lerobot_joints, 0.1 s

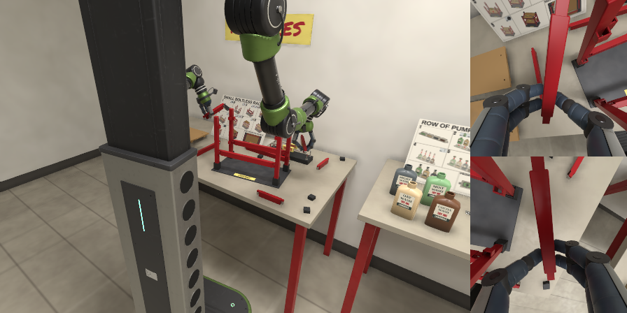R joints 11 21 76 28 -109 63, 592 -289 941, 12 -15 -98, 35 -92 18, 10, tips 0 -14 144, 12 12 147, -12 13 146. L joints 10 16 95 33 -110 55, 613 253 1017, 43 6 -90, -43 -86 -26, 10, tips 0 13 145, 12 -14 145, -12 -14 145. Torso joints 761. Base. Camera -633 -518 1477, 81 39 -44, 44 -90 1
{"right_j1.pos": 11.2, "right_j2.pos": 21.3, "right_j3.pos": 76.1, "right_j4.pos": 28.0, "right_j5.pos": -109.1, "right_j6.pos": 62.9, "right_grip.pos": 8, "right_thumb_x.pos": 0.0, "right_thumb_y.pos": -14.1, "right_thumb_z.pos": 144.4, "right_index_x.pos": 11.5, "right_index_y.pos": 12.5, "right_index_z.pos": 146.9, "right_middle_x.pos": -11.5, "right_middle_y.pos": 12.6, "right_middle_z.pos": 146.0, "left_j1.pos": 9.7, "left_j2.pos": 15.7, "left_j3.pos": 95.0, "left_j4.pos": 32.8, "left_j5.pos": -109.7, "left_j6.pos": 55.3, "left_grip.pos": 8, "left_thumb_x.pos": 0.0, "left_thumb_y.pos": 13.1, "left_thumb_z.pos": 145.2, "left_index_x.pos": 11.5, "left_index_y.pos": -13.7, "left_index_z.pos": 145.0, "left_middle_x.pos": -11.5, "left_middle_y.pos": -14.0, "left_middle_z.pos": 144.9, "t1.pos": 761.2, "forward.pos": 0.0, "left.pos": 0.0, "turn_left.pos": 0.0}

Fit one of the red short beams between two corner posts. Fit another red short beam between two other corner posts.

{"right_j1.pos": 12.5, "right_j2.pos": 22.7, "right_j3.pos": 71.1, "right_j4.pos": 35.1, "right_j5.pos": -107.5, "right_j6.pos": 71.9, "right_grip.pos": 0, "right_thumb_x.pos": 0.0, "right_thumb_y.pos": 10.0, "right_thumb_z.pos": 132.4, "right_index_x.pos": 11.5, "right_index_y.pos": -11.4, "right_index_z.pos": 134.9, "right_middle_x.pos": -11.5, "right_middle_y.pos": -9.3, "right_middle_z.pos": 135.0, "left_j1.pos": 10.4, "left_j2.pos": 19.5, "left_j3.pos": 83.6, "left_j4.pos": 37.8, "left_j5.pos": -108.2, "left_j6.pos": 68.3, "left_grip.pos": 0, "left_thumb_x.pos": 0.0, "left_thumb_y.pos": -11.0, "left_thumb_z.pos": 133.1, "left_index_x.pos": 11.5, "left_index_y.pos": 6.9, "left_index_z.pos": 135.1, "left_middle_x.pos": -11.5, "left_middle_y.pos": 6.3, "left_middle_z.pos": 135.3, "t1.pos": 761.3, "forward.pos": 0.0, "left.pos": 0.0, "turn_left.pos": 0.0}
